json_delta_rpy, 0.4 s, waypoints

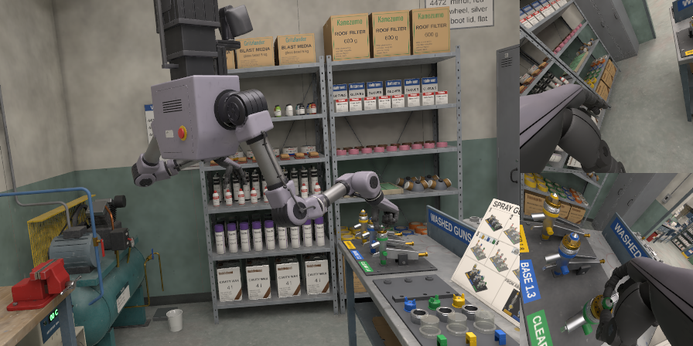R 529 -348 139, -3 0 -100, 100 -8 -3, 6, tips 15 31 108, 22 60 109, 5 44 64, -12 41 57, -28 39 52. L 400 363 283, 0 0 -100, -100 0 0, 96, tips 15 12 123, 26 -105 124, 5 -106 125, -16 -106 122, -40 -102 103. Base. Camera -763 -1224 583, 63 76 -13, 76 -65 -8

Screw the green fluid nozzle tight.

{"right": {"position": {"x": -1.9, "y": -0.2, "z": 0.4}, "rotation": {"roll": -0.3, "pitch": 0.0, "yaw": -46.6}, "grip": 0.00, "thumb": {"thumb_x": 2.1, "thumb_y": 9.6, "thumb_z": -4.6}, "index": {"index_x": -0.9, "index_y": -9.3, "index_z": -5.4}, "middle": {"middle_x": 0.0, "middle_y": 0.4, "middle_z": -0.8}, "ring": {"ring_x": 0.1, "ring_y": 0.4, "ring_z": -0.4}, "little": {"little_x": 0.2, "little_y": 0.4, "little_z": -0.6}}, "left": {"position": {"x": 0.4, "y": -0.4, "z": 0.0}}, "base": {"forward": 0.2, "left": 0.3, "turn_left": 0.0}}
